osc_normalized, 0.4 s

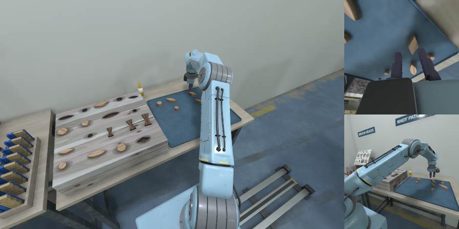R 660 -308 73, 1 0 -100, 71 -71 0, 33. Base. Camera 13 148 629, 63 -32 -71, -45 -89 0

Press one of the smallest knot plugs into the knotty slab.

[-0.017, -0.197, -0.057, 0.001, 0.000, -0.006, 0.09, 0.000, 0.000, 0.000]
